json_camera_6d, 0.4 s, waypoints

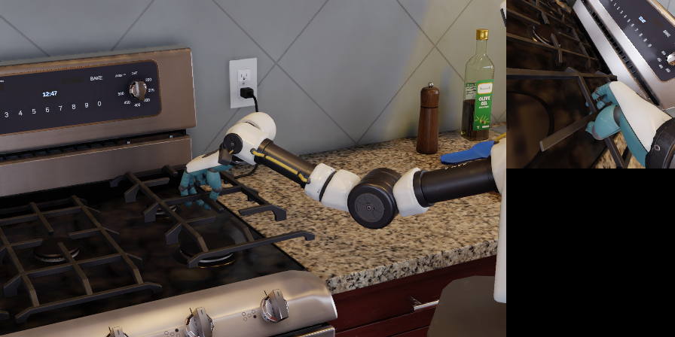R -118 76 1860, -11 90 43, -91 -26 32, 16, tips 13 28 123, 22 70 125, 4 49 124, -11 42 56, -22 42 51. Camera 1768, -1 -95 -32
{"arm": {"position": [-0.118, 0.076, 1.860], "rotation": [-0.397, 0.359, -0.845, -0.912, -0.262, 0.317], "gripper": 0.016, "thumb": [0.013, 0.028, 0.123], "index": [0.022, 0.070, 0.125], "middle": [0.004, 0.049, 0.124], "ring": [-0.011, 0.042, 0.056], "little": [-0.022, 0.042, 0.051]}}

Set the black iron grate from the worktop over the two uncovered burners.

{"arm": {"position": [-0.130, 0.065, 1.854], "rotation": [-0.399, 0.363, -0.842, -0.908, -0.282, 0.309], "gripper": 0.001, "thumb": [0.018, 0.056, 0.113], "index": [0.022, 0.054, 0.121], "middle": [0.005, 0.038, 0.118], "ring": [-0.011, 0.042, 0.056], "little": [-0.022, 0.042, 0.051]}}
